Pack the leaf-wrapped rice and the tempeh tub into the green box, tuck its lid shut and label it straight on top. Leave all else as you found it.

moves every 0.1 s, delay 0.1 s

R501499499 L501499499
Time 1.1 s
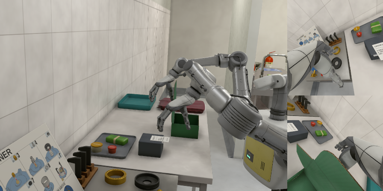C513 R530607676500600500402500480104t509490633i525612635m507613635r489613631e640550693 L535605552500600500598500520104t509510633i525388635m506387635r489387631e576568472

R501497499 L501498499
R502494499e498496501 L501494499e499496501
R502489499e498490501 L502489499e499491500
R502484499e498485501 L502485499e499485500
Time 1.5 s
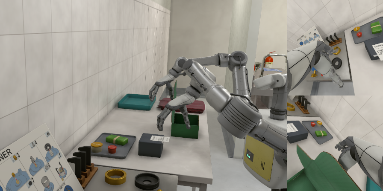C513 R530604676500600500402500480104t509490633i525612635m507613635r489613631e640548693 L535603552500600500598500520104t509510633i525388635m506387635r489387631e576566472

R501480499e497481500 L502481499e499482500
R501476500e498479500 L501476499e500479501
R501472500e498478499 L501472499e500477502
R502473499e498479500 L501474499e500478501
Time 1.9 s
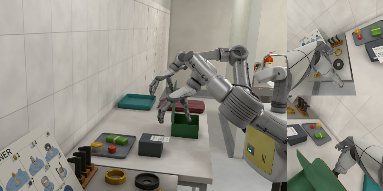C513 R530595676500600500402500480104t509490633i525612635m507613635r489613631e640539693 L535593552500600500598500520104t509510633i525388635m506387635r489387631e576557473

R502477499e498479501 L502477499e499479501
R501479499e497479501 L502479499e499480501
R501478499e497479500 L501479500e499480501
R501479499e498480501 L501480500e499480501
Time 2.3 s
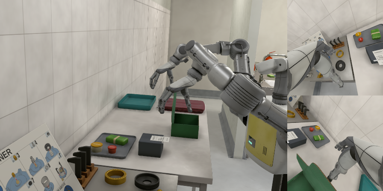C513 R530586676500600500402500480104t509490633i525612635m507613635r489613631e640532693 L535585552500600500598500520104t509510633i525388635m506387635r489387631e576550473

R502479499e498480501 L502479499e499480500
R502478499e498479501 L502477499e500480500
R502478499e498479500 L501478499e499480500
R501477499e497479500 L501478499e499480501
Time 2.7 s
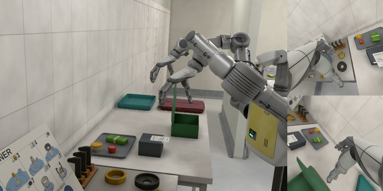C513 R530577676500600500402500480104t509490633i525612635m507613635r489613631e640523693 L535575552500600500598500520104t509510633i525388635m506387635r489387631e576541473

R501478499e497480501 L501479499e499480500
R501478499e498480501 L502479499e499480500
R502478499e498480501 L502478499e499480500
R502478499e498479500 L502478499e499480501
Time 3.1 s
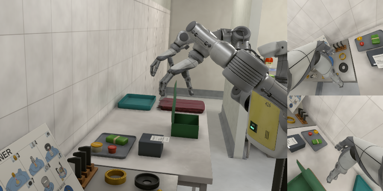C513 R530567676500600500402500480104t509490633i525612635m507613635r489613631e640512693 L535565552500600500598500520104t509510633i525388635m506387635r489387631e576530473

R502478499e498479500 L501478499e499480501
R501479499e497480501 L501479499e499480501
R501478499e497480501 L501479499e499480500
R502479499e498480501 L502479499e499480500
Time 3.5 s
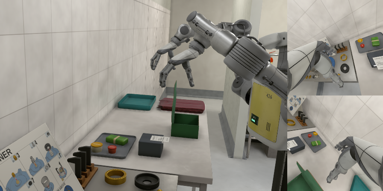C513 R530558676500600500402500480104t509490633i525612635m507613635r489613631e640503693 L535556552500600500598500520104t509510633i525388635m506387635r489387631e576521473

R502479499e498480501 L502479499e499480500
R502479499e497480501 L502479499e499480500
R501479499e497479501 L502480499e499481500
R501482499e497480501 L501483499e498482500
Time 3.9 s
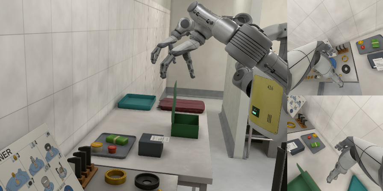C513 R530550676500600500402500480104t509490633i525612635m507613635r489613631e640494693 L535548552500600500598500520104t509510633i525388635m506387635r489387631e576512472

R502487499e497484502 L501488499e498486500
R502492499e498491502 L501493499
hold
hold
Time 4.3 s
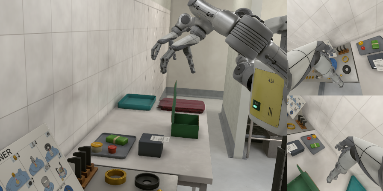C513 R530546676500600500402500480104t509490633i525612635m507613635r489613631e640490694 L535545552500600500598500520104t509510633i525388635m506387635r489387631e576508472

hold
L502498499 B500499496
B500498487
B499496476
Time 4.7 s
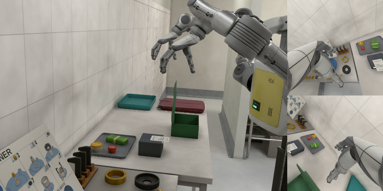C513 R532546678500600500402500482104t509490633i525612635m507613635r489613631e642490694 L535545554500600500598500518104t509510633i525388635m506387635r489387631e574507474

B498494466
B498492456
B498491447
B498490439
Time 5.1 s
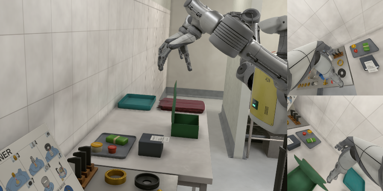C513 R544546694500600500400500492104t509490633i525612635m507613635r489613631e653490698 L534545571500600500600500508104t509510633i525388635m506387635r489387631e566507484

B497489433
B497488428
B496487423
B496487420
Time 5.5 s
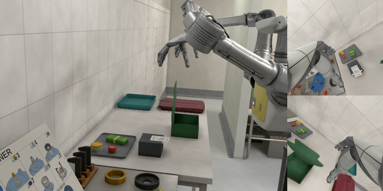C513 R576546724500600500401500516104t509490633i525612635m507613635r489613631e686490703 L538545606500600500599500484104t509510633i525388635m506387635r489387631e548507518

R502499499 B496487419
B497487420
B497487422
B497487425
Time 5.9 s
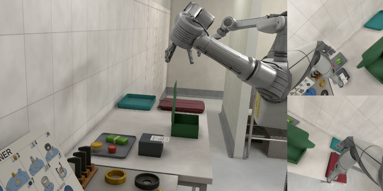C513 R616546747500600500408500539104t509490633i525612635m507613635r489613631e716490699 L550544641500600500592500461104t509510633i525388635m506387635r489387631e539507552

B497488430
B497489437
B497491444
B498492452
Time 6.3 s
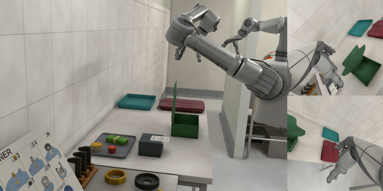C513 R647546757500600500416500554104t509490633i525612635m507613635r489613631e736490693 L565544664500600500584500446104t509510633i525388635m506387635r489387631e538507575

B499494462
B499495473
B499497483
hold
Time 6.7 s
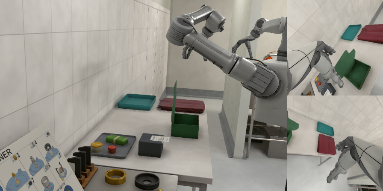C513 R667546760500600500422500563104t509490633i525612635m507613635r489613631e751490686 L575545677500600500578500437104t509510633i525388635m506387635r489387631e540508594

hold
hold
hold
hold
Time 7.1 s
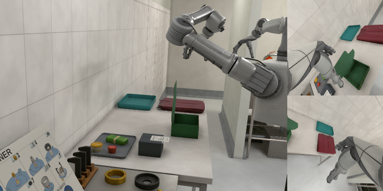C513 R667546759500600500422500563104t509490633i525612635m507613635r489613631e751490686 L575544677500600500578500437104t509510633i525388635m506387635r489387631e540507595

L500500498
L496502496500498500500t501496501i500504501m500504500r500504500
L489506493500495500500t501493501i500507501m500507500r500507500e499496492
L479514487500490500500t502490500i500510500m500510500r500510500e497494485
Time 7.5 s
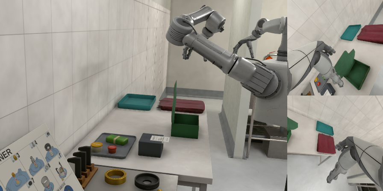C513 R668546760500600500422500563104t509490633i525612635m507613635r489613631e751490686 L573546676500600499580500440098t509506634i525392636m506391635r489391631e539507593

L471519483500486500500t502490500i500510500m500511500r500511500
L465523480500483500500t502490500i500510500m500511500r500511500
L462525480500482500500t502491500i500510500m500511500r500510500
L461526480500482500500t500493500i500502500m500501500r500505500
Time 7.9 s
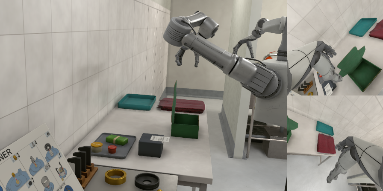C513 R667546760500600500422500563104t509490633i525612635m507613635r489613631e751490686 L559556668501600500592499460072t511493634i525405636m506405635r489404631e535510585

L461526479500481501500t500501500m500501500r500501500e494503482
L461526479500481501500t500499500i500500499m500502500r500502500e496500483
L463525479500482500500t500497500i500501500m500501500
L462526479500482500500t501485499i500507500m500503500
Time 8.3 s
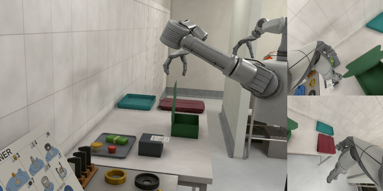C513 R668546760500600500422500563104t509490633i525612635m507613635r489613631e751490686 L542567660501600500599499487068t512491634i525406635m506407635r489407631e532512577

L461527480500481501500t500499500i500502500
L461528481500481501500t500495500i500505500m500504500
L462528480500481500500t499507500i500499500m500501500
L463527480500482500500
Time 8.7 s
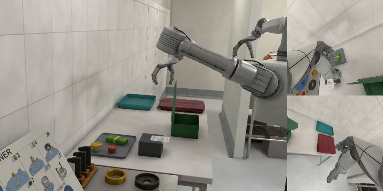C513 R667546760500600500422500563104t509490633i525612635m507613635r489613631e751490686 L527578653500600500599500511059t513485634i525410636m506410635r489408631e529517574

L462527481500482501500m500499500
L462527481500482501500m500499500
L462528481500481500500
L462528482500481501500
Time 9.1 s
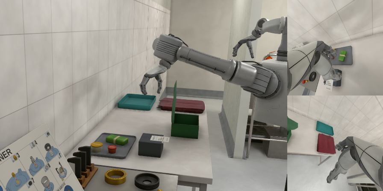C513 R667546760500600500422500563104t509490633i525612635m507613635r489613631e751490686 L511590646501600500592499538065t512490634i525409636m506409635r489408631e526525570

L462529482500482501500
L463529481500482501500
L462528481500482501500
L462528482500482501500
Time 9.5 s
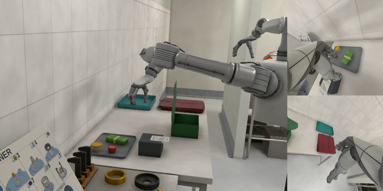C513 R667546760500600500422500563104t509490633i525612635m507613635r489613631e751490686 L492604637500600500576500565065t512490634i525409636m506409635r489408631e524535570

L463529482500481500500
L464530483500481501500
L464530483500482501500
L468530485500483501500
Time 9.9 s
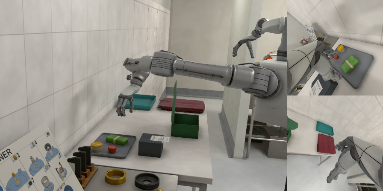C513 R667546760500600500422500563104t509490633i525612635m507613635r489613631e751490686 L478616631501600500558500581065t512490634i525409636m506409635r489408631e523542573

L473530487501485501500
L483524491501489501500
L492515495500493501500
L498506499500497501500
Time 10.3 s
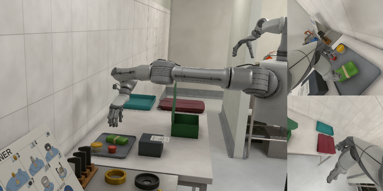C513 R667546760500600500422500563104t509490633i525612635m507613635r489613631e751490686 L468628626501600500540500591065t512490634i525409636m506409635r489408631e523552579

L500501499
hold
hold
hold
hold
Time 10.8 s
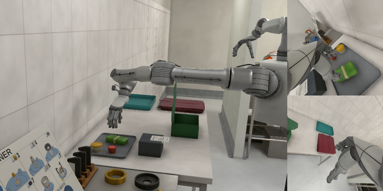C513 R667546760500600500422500563104t509490633i525612635m507613635r489613631e751490686 L467629626500600500539500592065t512490634i525409636m506409635r489408631e523554581

hold
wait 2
L502504498
L504512499
L507523499
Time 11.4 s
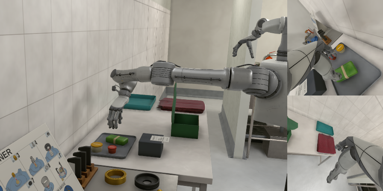C513 R667546760500600500422500563104t509490633i525612635m507613635r489613631e751490686 L468631626500600500539500592065t512490634i525409636m506409635r489408631e523555581

L508532499
L506533499500501500500
L502530499
L501523499
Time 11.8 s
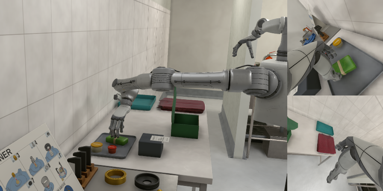C513 R667546760500600500422500563104t509490633i525612635m507613635r489613631e751490686 L470645627500600500540500592065t512490634i525409636m506409635r489408631e524563583

L501518499
L501514499
L501511499
L501505498
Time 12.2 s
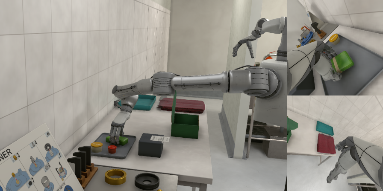C513 R667546760500600500422500563104t509490633i525612635m507613635r489613631e751490686 L470651627500600500540500592065t512490634i525409636m506409635r489408631e525566584

L501501498
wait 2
Lt502490500i501506500m500504500r500505500
hold
Lt502490500r500505500
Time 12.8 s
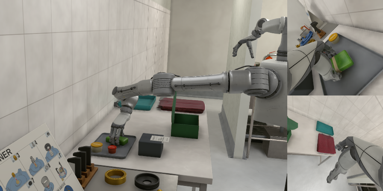C513 R667546760500600500422500563104t509490633i525612635m507613635r489613631e751490686 L470652626500600500540500592063t512488634i525410636m506409635r489409631e525567584

Lt501492500i500505500m500504500r500504500
Lr500504500
Li499504500m500504500r500504500
Li499504500m500504500r500504500
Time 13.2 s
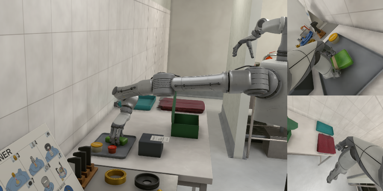C513 R667546760500600500422500563104t509490633i525612635m507613635r489613631e751490686 L470652626500600500540500592048t514479634i526416636m506414635r489415631e525567584

Li499504500r500504500
Li500505500m500504500r500504500
Lm500504500r500504500
Lm500504500
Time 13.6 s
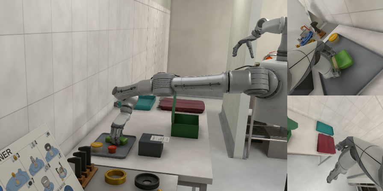C513 R667546760500600500422500563104t509490633i525612635m507613635r489613631e751490686 L470652626500600500540500592043t514479634i525420636m506419636r489419632e525567584

Lm500503500
hold
L501498499
L500493499
L500485499
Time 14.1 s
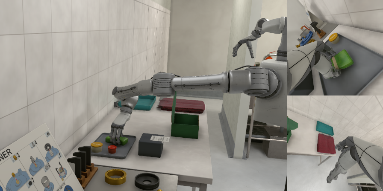C513 R667546760500600500422500563104t509490633i525612635m507613635r489613631e751490686 L470652626500600500540500592042t514478634i525421636m506421636r489421632e525567584

L501473499
L501465499
L501469498
L501478499
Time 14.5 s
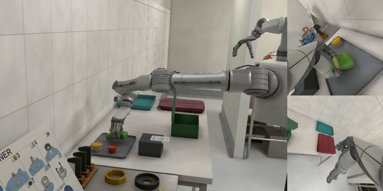C513 R667546760500600500422500563104t509490633i525612635m507613635r489613631e751490686 L470641627500600500540500592041t514478634i525421636m506421636r489421632e524559581

L500489499
hold
hold
hold
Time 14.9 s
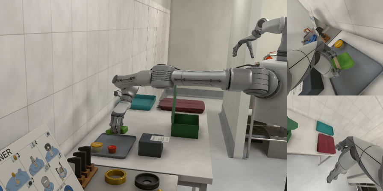C513 R667546760500600500422500563104t509490633i525612635m507613635r489613631e751490686 L470637627500600500540500592041t514478634i525421636m506421636r489421632e524558581

hold
L504496497500502500500
L507494496500505500500
L511490495500510500500
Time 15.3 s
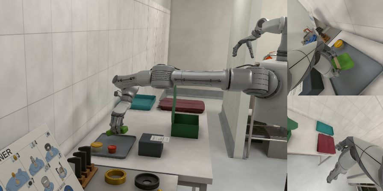C513 R667546760500600500422500563104t509490633i525612635m507613635r489613631e751490686 L471636626500600500542500591041t514478634i525421636m506421636r489421632e523556578

L516487493500514500500
L520485492501517500500
L521484491501518500500
L521484491500518499500
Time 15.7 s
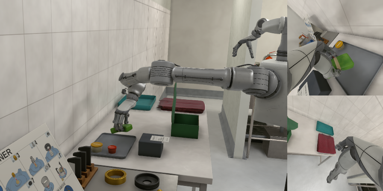C513 R667546760500600500422500563104t509490633i525612635m507613635r489613631e751490686 L477632624500600500558500582041t514478634i525421636m506421636r489421632e522551570

L523485491499518499500
L526486491500518499500
L529488491500518499500
L533490491500518500500
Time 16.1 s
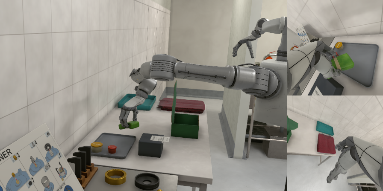C513 R667546760500600500422500563104t509490633i525612635m507613635r489613631e751490686 L487626621500600500578500563041t514478634i525421636m506421636r489421632e522543558

L536491492500518500500
L540493492500518499500
L544496492500518499500
L547497493500518499500
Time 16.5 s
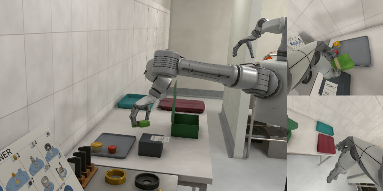C513 R667546759500600500422500563104t509490633i525612635m507613635r489613631e751490686 L502623617499600500592501539041t514478634i525421636m506421636r489421632e523538548

L550498494500518499500
L553498498500517499500
L554499502499516499500
L554500507499514499500e496499522
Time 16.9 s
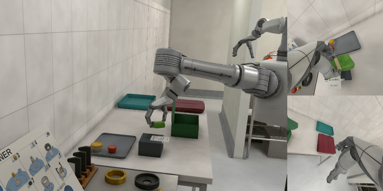C513 R667546759500600500422500563104t509490633i525612635m507613635r489613631e751490686 L523622615499600501599501514041t514478634i525421636m506421636r489421632e524537544

L553500512500512499500e496502534
L551501518500511499500e496506544
L548502524500510499500e498510553
L543502531500507500500e501511561
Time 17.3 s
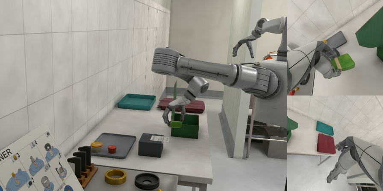C513 R667546760500600500422500563104t509490633i525612635m507613635r489613631e751490686 L546622621500600500600500494041t514478634i525421636m506421636r489421632e523538557

L537502537500505500500
L530503543500504499500
L523503547500503499500
L518503549
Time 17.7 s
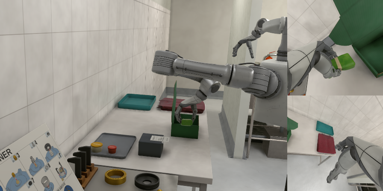C513 R667546760500600500422500563104t509490633i525612635m507613635r489613631e751490686 L562624637500600500599500485041t514478634i525421636m506421636r489421632e525543584

L514503550
L510502552501501500500
L507501553
L504501553
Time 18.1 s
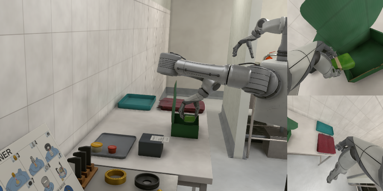C513 R667546760500600500422500563104t509490633i525612635m507613635r489613631e751490686 L568626659500600499599500484041t514478634i525421636m506421636r489421632e532546603

L502501552
L501501548
L501501542
L500500530
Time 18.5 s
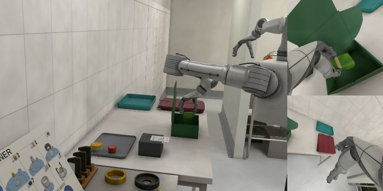C513 R667546760500600500422500563104t509490633i525612635m507613635r489613631e751490686 L570627682500600499599500483041t514478634i525421636m506421636r489421632e540548617

L499499518
L499498508
hold
hold
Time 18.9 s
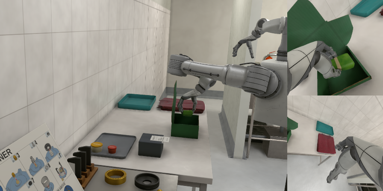C513 R667546760500600500422500563104t509490633i525612635m507613635r489613631e751490686 L570627691500600499599500483041t514478634i525421636m506421636r489421632e545549623

hold
hold
L500504499
L501511499
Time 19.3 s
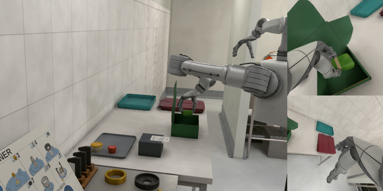C513 R667546760500600500422500563104t509490633i525612635m507613635r489613631e751490686 L570627692500600500599500483041t514478634i525421636m506421636r489421632e545549623

L501522499
L501531499
L502537499
L501536499
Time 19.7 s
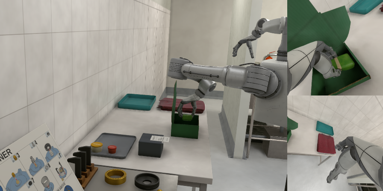C513 R667546760500600500422500563104t509490633i525612635m507613635r489613631e751490686 L570637692500600500599500483041t514478634i525421636m506421636r489421632e546555624

L501528499
L500519498
L500513498
L501509499
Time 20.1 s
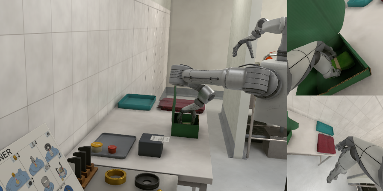C513 R667546760500600500422500563104t509490633i525612635m507613635r489613631e751490686 L571650692500600500599500483041t514478634i525421636m506421636r489421632e547563625

L500505499
hold
hold
hold
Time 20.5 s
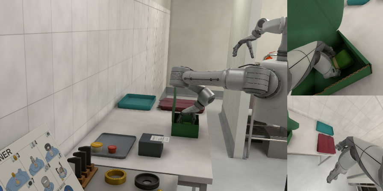C513 R667546760500600500422500563104t509490633i525612635m507613635r489613631e751490686 L571652692500600500599500483040t514478634i525421636m506422636r489421632e548565626

Lt500503500i500496500m500496500r500496500
L500499498t499507500i499492499m500492499r500492500
Lt498511500i499487499m500489500r500488499
L500498499t498512500i500489500m500489500r500489500
Li500492500m500492500r500492500
